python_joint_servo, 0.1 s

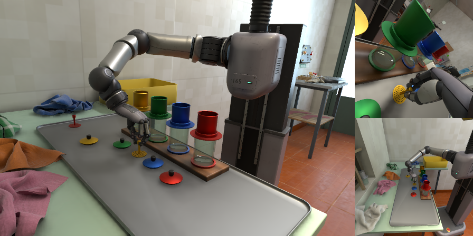R joints 100 57 60 90 -40 -67 -96, 449 -168 49, -2 6 -100, -32 95 6, 6, tips 12 30 105, 20 48 106, 5 49 106, -8 34 56. Torso joints 752. Base. Camera 910 288 327, -78 -55 -30, -59 81 6
arm.servo_j([1.752, 0.988, 1.046, 1.563, -0.693, -1.161, -1.672])
arm.gripper.move(0.006)
arm.move_thumb(0.012, 0.030, 0.105)
arm.move_index(0.020, 0.048, 0.106)
arm.move_middle(0.005, 0.049, 0.106)
arm.move_ring(-0.008, 0.034, 0.056)
torso.move(0.752)
base.move(0.000, 0.000, 0.000)

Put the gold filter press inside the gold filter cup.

arm.servo_j([1.802, 1.005, 1.053, 1.586, -0.692, -1.197, -1.635])
arm.gripper.move(0.000)
arm.move_thumb(0.013, 0.042, 0.101)
arm.move_index(0.020, 0.045, 0.104)
arm.move_middle(0.005, 0.045, 0.104)
arm.move_ring(-0.008, 0.034, 0.054)
